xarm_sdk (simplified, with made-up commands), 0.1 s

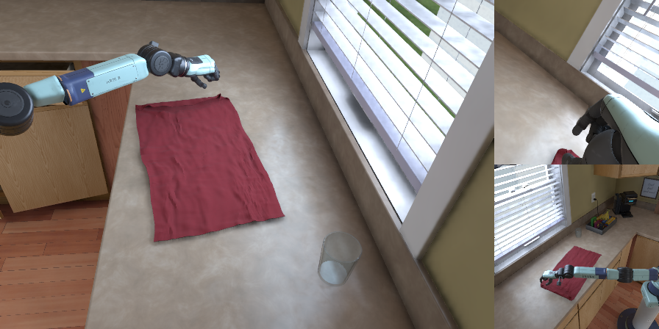R -66 923 987, -4 47 -88, 21 87 45, 15, tips 15 26 124, 15 68 126, 6 44 74, -10 40 66, -21 40 59. Camera 807 187 1614, -51 56 -65, 70 72 7
arm.set_servo_cartesian([-66.0, 922.9, 987.5, 153.1, -7.7, 170.4])
arm.set_gripper_position(135)
arm.move_thumb(14.9, 25.7, 123.9)
arm.move_index(15.3, 68.1, 125.6)
arm.move_middle(5.9, 43.8, 74.0)
arm.move_ring(-10.1, 40.0, 65.9)
arm.move_little(-21.3, 40.0, 58.8)

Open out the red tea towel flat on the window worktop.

arm.set_servo_cartesian([-68.0, 918.5, 991.2, 153.9, -7.2, 170.8])
arm.set_gripper_position(138)
arm.move_thumb(14.6, 25.9, 124.5)
arm.move_index(14.8, 67.8, 125.6)
arm.move_middle(5.7, 43.8, 74.2)
arm.move_ring(-10.2, 40.1, 65.9)
arm.move_little(-20.8, 38.9, 59.4)
